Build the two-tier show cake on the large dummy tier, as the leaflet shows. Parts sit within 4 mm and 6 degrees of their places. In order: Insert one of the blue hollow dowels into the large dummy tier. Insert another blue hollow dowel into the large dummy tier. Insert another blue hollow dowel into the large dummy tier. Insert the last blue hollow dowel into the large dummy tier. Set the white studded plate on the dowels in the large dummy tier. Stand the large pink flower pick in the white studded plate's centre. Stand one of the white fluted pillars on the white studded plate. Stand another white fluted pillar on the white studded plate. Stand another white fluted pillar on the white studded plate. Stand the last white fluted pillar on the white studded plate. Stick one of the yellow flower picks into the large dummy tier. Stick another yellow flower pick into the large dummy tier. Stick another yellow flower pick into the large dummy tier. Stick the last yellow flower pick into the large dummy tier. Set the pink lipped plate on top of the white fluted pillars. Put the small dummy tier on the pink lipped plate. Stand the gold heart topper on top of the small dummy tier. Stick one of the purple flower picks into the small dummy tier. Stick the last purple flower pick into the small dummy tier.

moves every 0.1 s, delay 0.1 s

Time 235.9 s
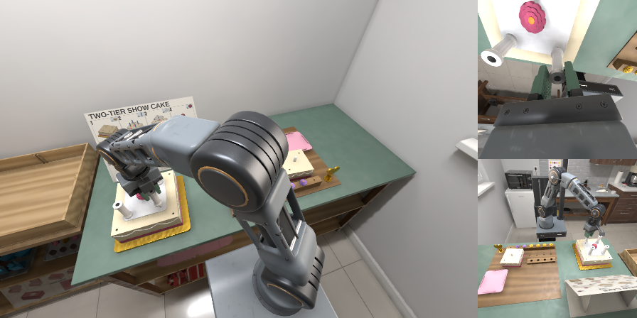C549 R432626327500600501575500566026e501544289

hold
R500501500
R500504500
R500506500
R500506500500500499500
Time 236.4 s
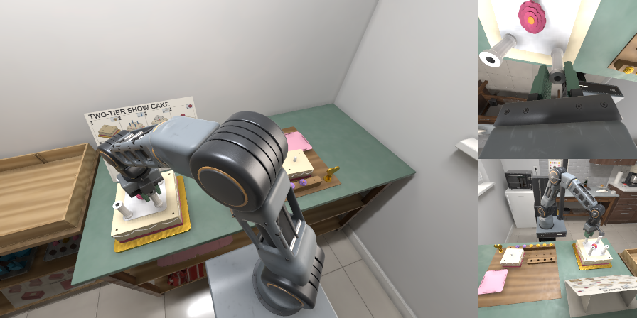C549 R432627327500600501575500566026e500544289

R501505500
R500505500
R500506500
R500506500
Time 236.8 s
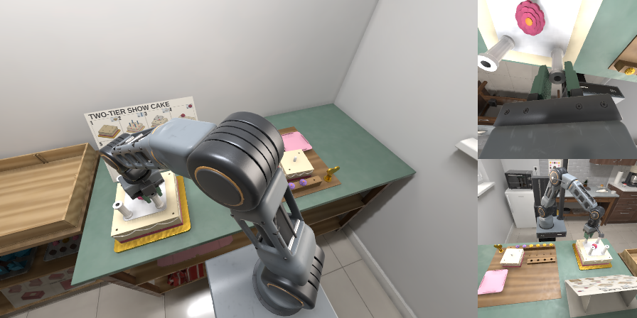C549 R432630327500600501575499566026e499545290

R500505500
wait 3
R500500500500500500517
hold
hold
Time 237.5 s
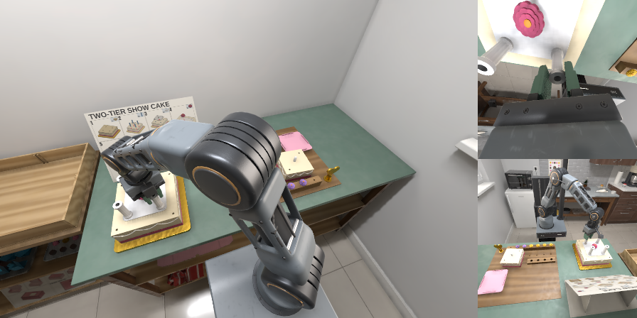C549 R432631327501600501575499566026e499545290

hold
hold
hold
R500496500
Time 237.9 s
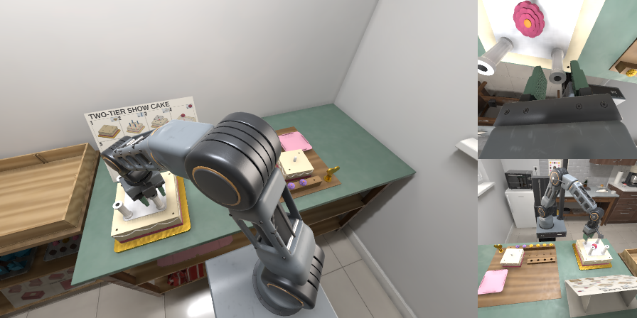C549 R432631327501600501575499566043e499545290

R500490500
R501486500
R502485499500499500500
R510487499501496501500
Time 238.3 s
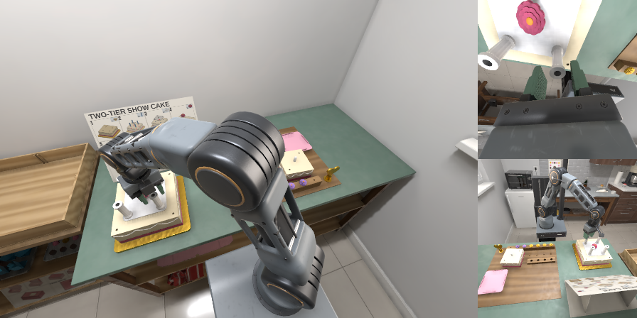C549 R432627327500600501575499566043e501544289

R521489499501491502500
R528494500500489502500
R527500502500490501500
R523504503501492501500
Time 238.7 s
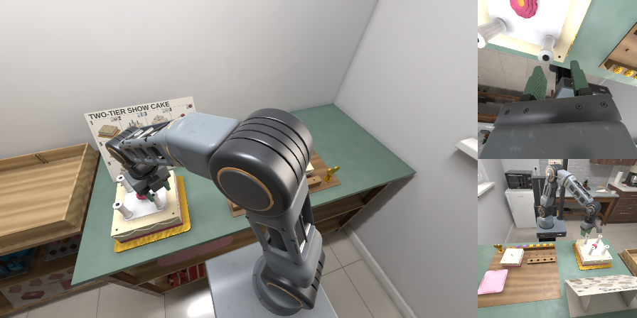C549 R441623326498600502566500575043e510540286

R519505503501493501500
R522507504500492501500
R533512506500488501500
R544516507501483502500
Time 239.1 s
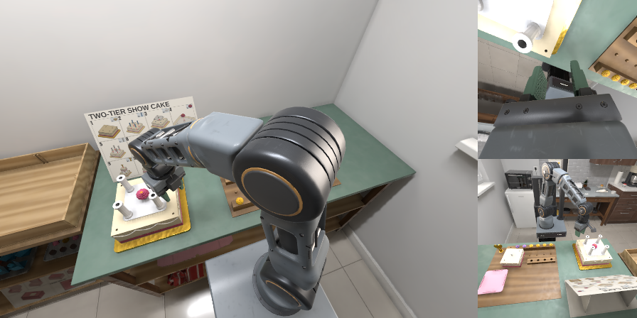C549 R451626328496600502556501583043e517539283

R550519508501481503500
R548520509501481503500
R543518509501482502500
R536515507501485501500
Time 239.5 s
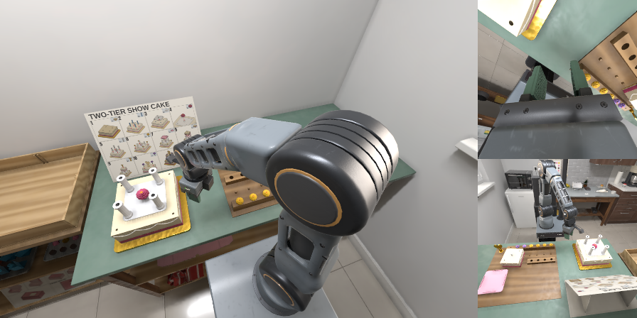C549 R474636332490600501527501596043e524537280

R528513506501488501500
R521510505501491501500
R516508504501493501500
R518509504501492501500
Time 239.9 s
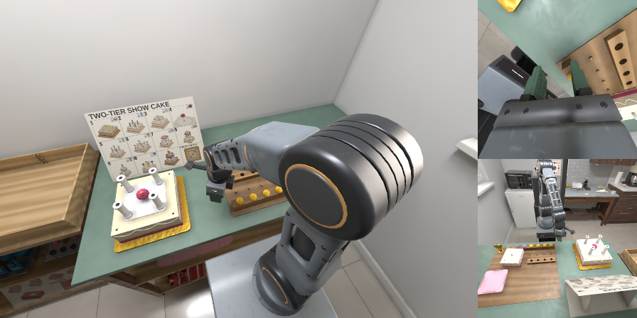C549 R483640334488599501514501599043e526537279

R526514506501489501500
R529517507501489501500
R526517505500491501500
R518514503500494501500
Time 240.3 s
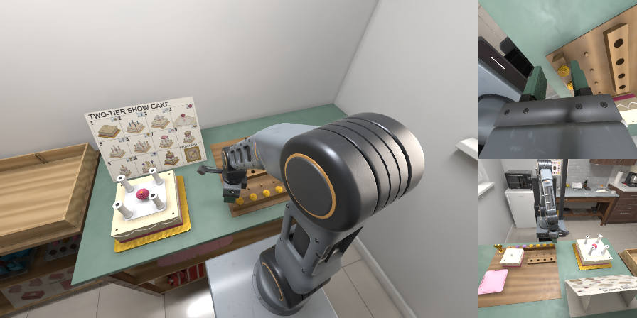C549 R496647337486599499497500600043e526538283

R511510502
R505506501
R502502501
hold
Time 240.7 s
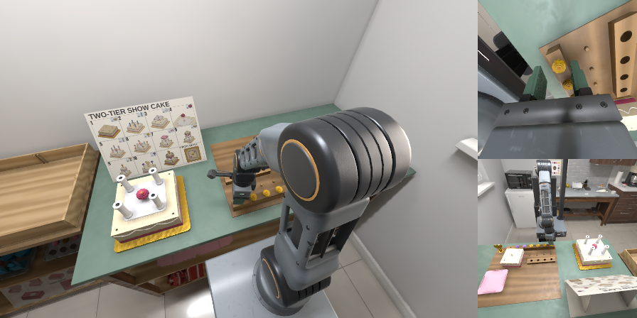C549 R499650338486599499495500600043e525538285

hold
hold
R500507500500499499497
R500515499
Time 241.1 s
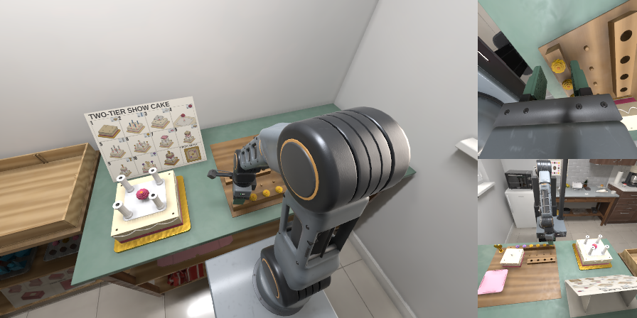C549 R499651338486599499494500600043e525538286

R500517499
R500515499
R500511500
R500507500
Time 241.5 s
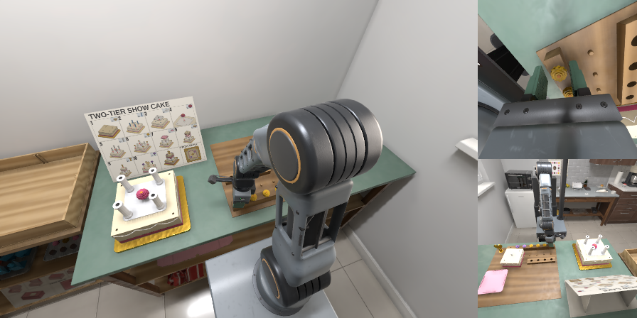C549 R499658337487599499494500600040e523539292

R500503500
hold
hold
R500500500500500500481
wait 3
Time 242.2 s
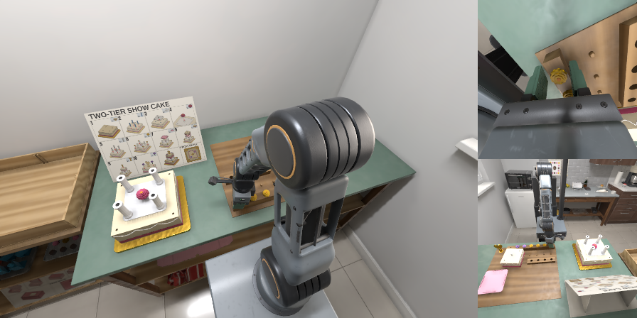C549 R499659337486599499494500600040e522540293

hold
hold
hold
hold
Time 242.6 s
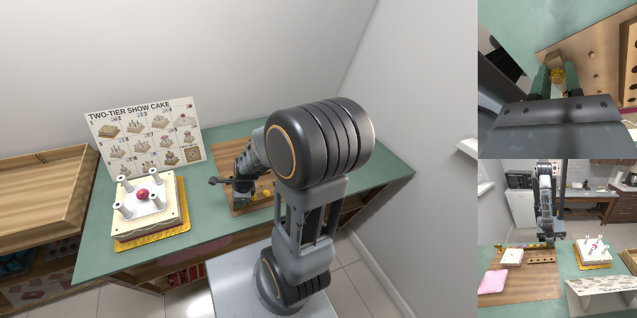C549 R499659337486599499494500600026e522540293

R501499500500500500494
R501492500
R500484500
R500480500
R500479500
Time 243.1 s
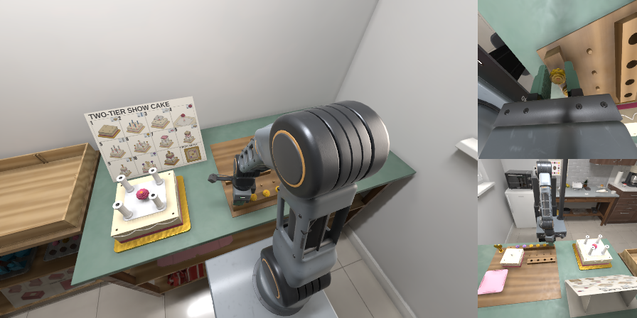C549 R499653337487599499494500600026e524538287

R499478501
R498475501500500500500
R496463503500501500500
R492450506
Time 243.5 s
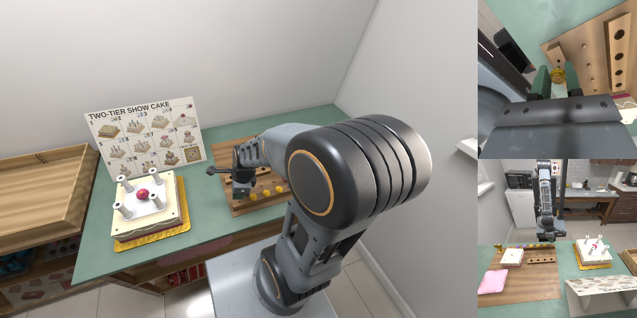C549 R498640338487599500495500600026e528537277

R484445510500502500500
R476447514500504500500
R469459517499505500500
R466473518499506501500
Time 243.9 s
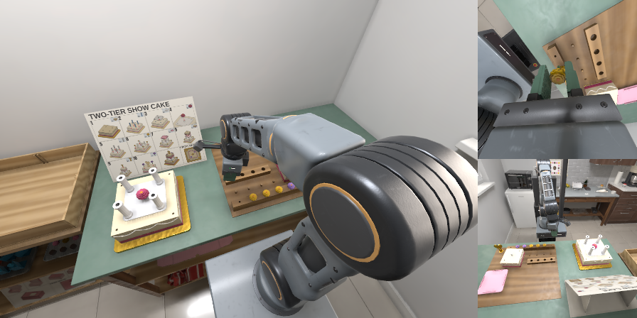C549 R488618343487599501500499600026e530537273

R468486517500505501500
R473494514500504500500
R479498511500504500500
R481501510500504501500
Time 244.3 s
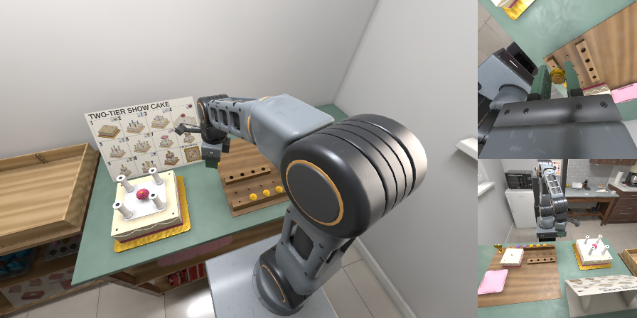C549 R477614350487599501507500600026e525537281

R471501513500505501500
R457502517500507500500
R446503519500508500500
R440503517501509501500
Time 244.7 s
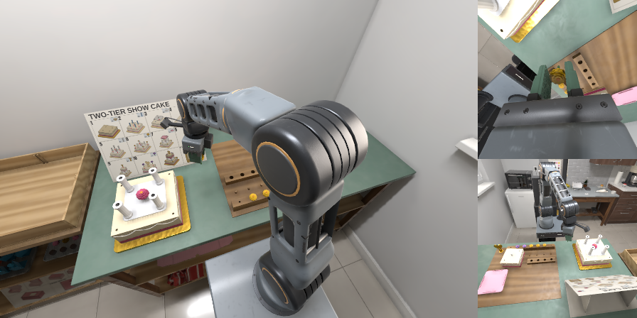C549 R459615356487599502517500599026e515540292

R437502514501510501500
R436502510500510501500
R437503505500510501500
R440503501501509501500
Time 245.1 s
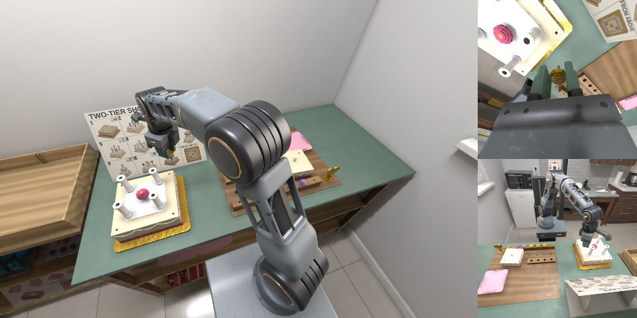C549 R428616361487599505533500594026e498549302

R447502497501508501500
R455502496500507501500
R465501496500505501500
R473501496500504500500
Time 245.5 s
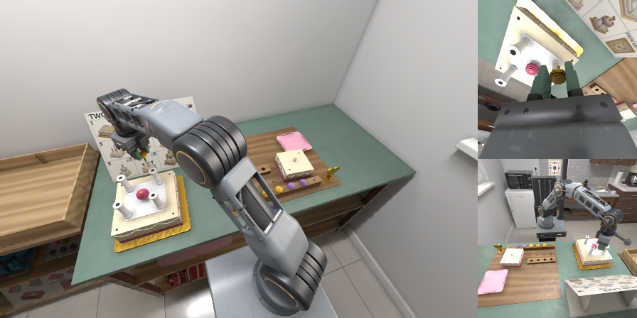C549 R410616359487599506542500591026e485559306

R478501495500503500500
R477503495500503500500
R466508492500505501500
R456516488500507501500
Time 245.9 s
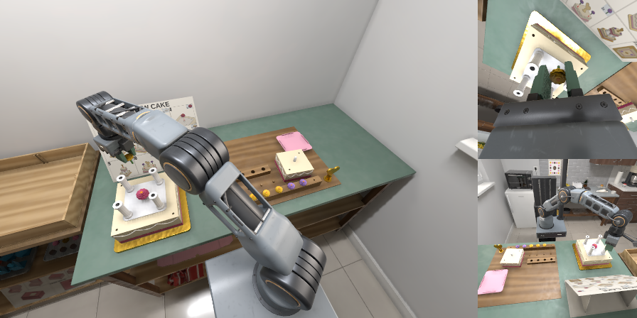C549 R399618357487599507547500588026e476568307

R459527487501507500500
R470534488501506500500
R483533490500504501500
R493529493500503501500
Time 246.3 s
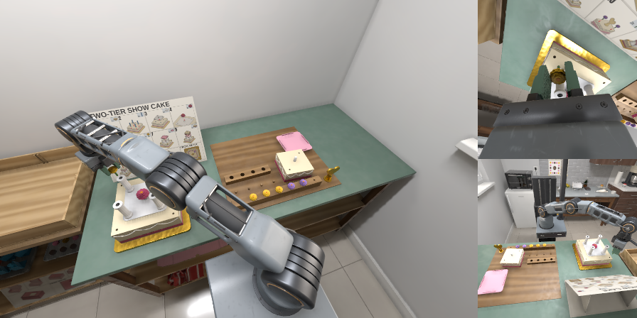C549 R386631351488599508555500584026e466583307

R499520496
R501511498500501500500
R501505499
hold
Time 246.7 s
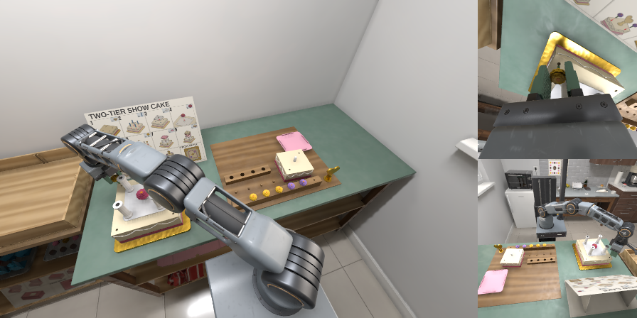C549 R385637350488599509557500582026e466583306

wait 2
R501501501
R501503501
R501505500499499500500
R500506500
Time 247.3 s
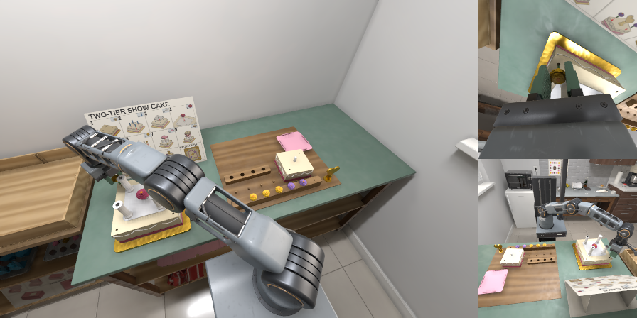C549 R386639350488599508556500583026e466583307

R500506500
R500505500
R500505500
R500506500
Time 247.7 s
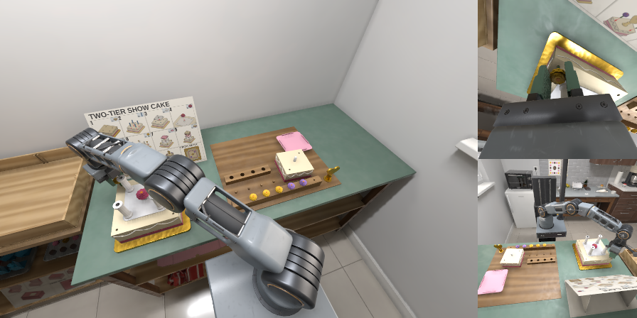C549 R386641350488599508556500583026e466584307

R500506500
R500505500
R501505500
R501506500
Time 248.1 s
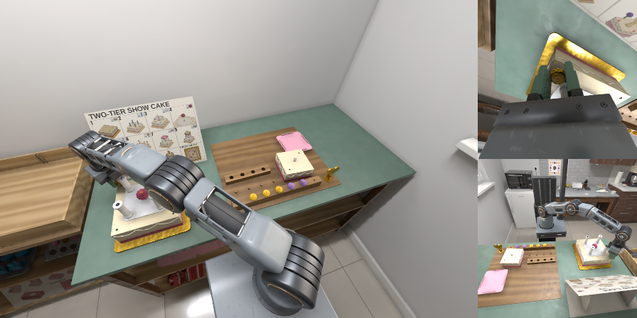C549 R386644350488599508556500583026e466584307

R500505500
R500505500
R500505500
R500506500
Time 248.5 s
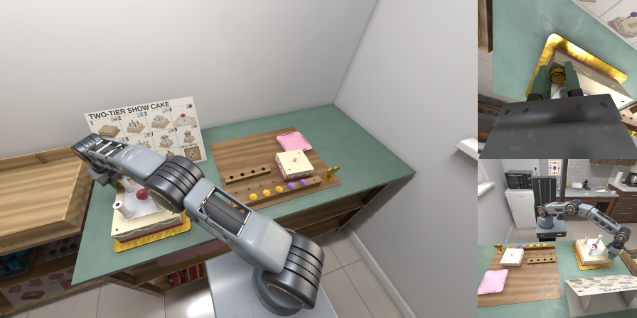C549 R386646350488599508556500583026e466584307

R500505500
R500503500
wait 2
R500500500500500500513
hold
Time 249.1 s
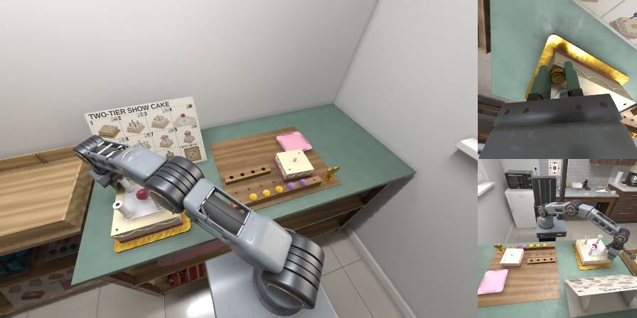C549 R386647350488599508556500583026e465585307

hold
hold
hold
hold
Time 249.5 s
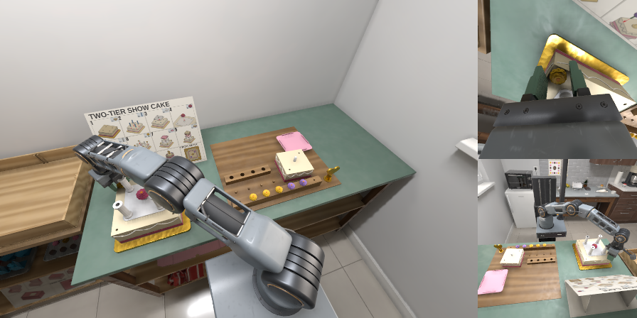C549 R386647350488599508556500583039e465585307

R500497500
R500491500
R500485500
R501483500500501499500
R503478500499503499500
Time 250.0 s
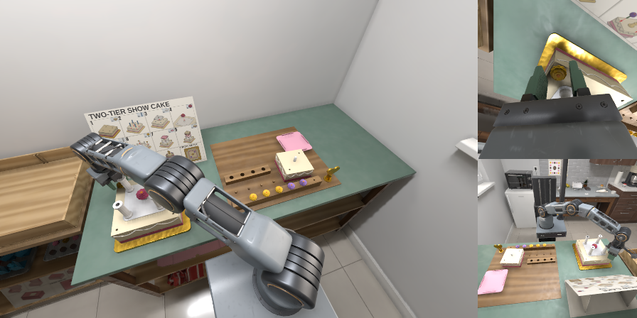C549 R386643350488599508556500583039e466584307

R506466499498507499500
R514455499498511499500
R526451498498513498500
R537456499498512498500
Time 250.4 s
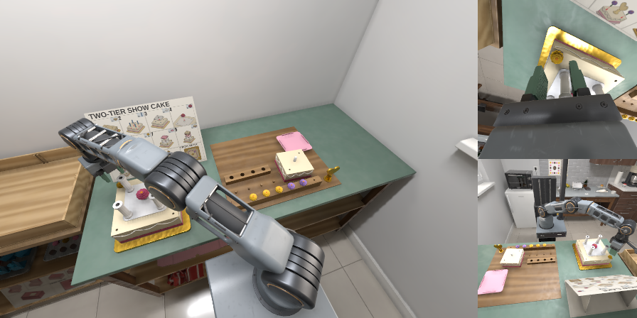C549 R390627350490599507566501575039e471574306

R545471499498510498500
R547487500498508498500
R541498500499505499500
R533504501500503499500
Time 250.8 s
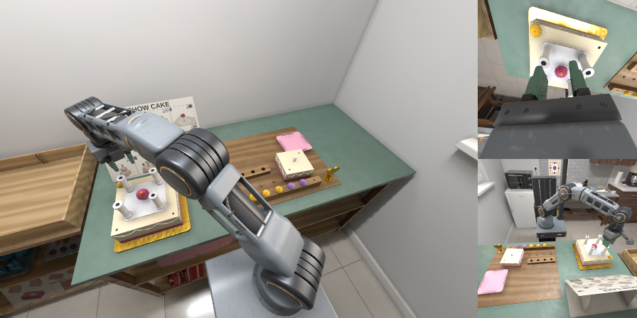C549 R409616350493600505576502565039e485557302

R524506500
R521507500
R528509500499501499500
R539512501499502499500
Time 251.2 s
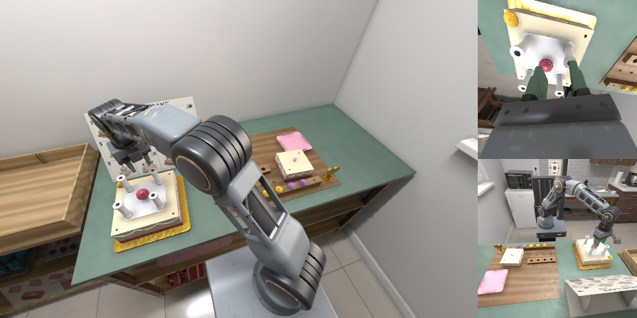C549 R420619349494600505577501564039e493551300

R551516501500503500500
R558518500500503500500
R561518498499504499500
R561518498499505499500
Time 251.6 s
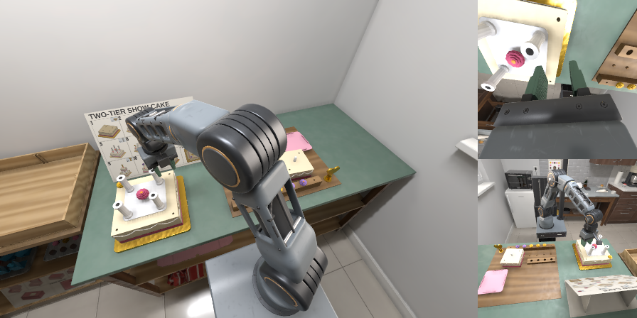C549 R443627350494600505580501560039e506544295

R561518497499505499500
R561518496499506498500
R559517496499507498500
R554515496499506498500
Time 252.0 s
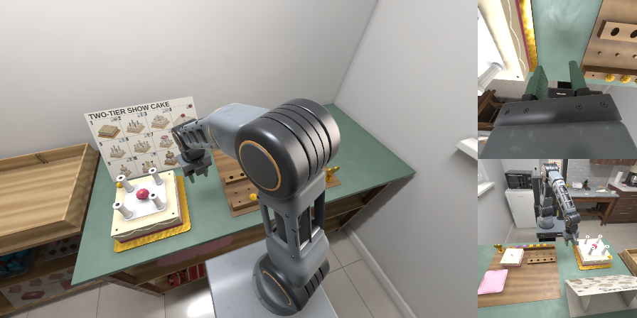C549 R473636348496600504585501552039e517540290

R546513496499506498500
R537510496499505499500
R527507497499504499500
R522505497499504499500
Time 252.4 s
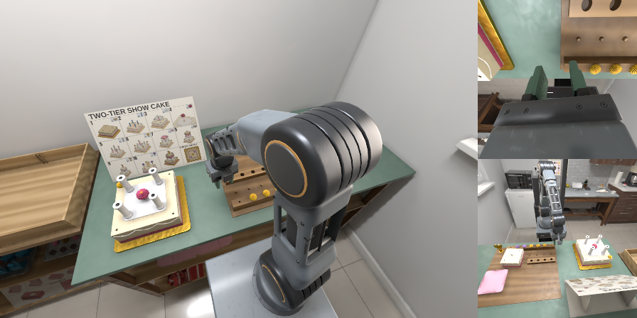C549 R489640346497600502589501546039e523538286

R522506497499504499500
R527508497499504499500
R536511495499506498500
R539514494499507498500
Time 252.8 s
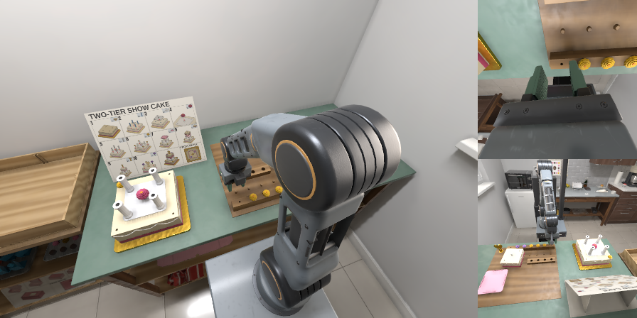C549 R500643345499600501592501540039e525538285

R534514494499506499500
R524512495499505499500
R514510497500503499500
R507507499
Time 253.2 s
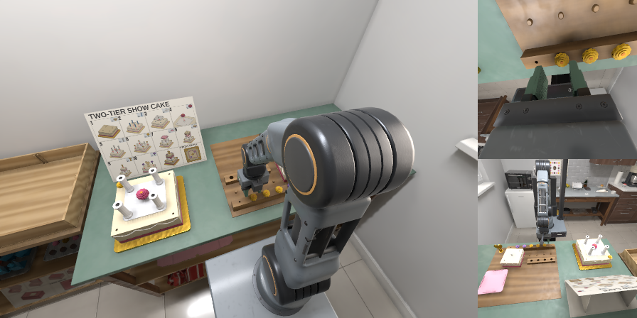C549 R514650342500600500595500532039e527538286

hold
hold
R500500500500501500500
hold
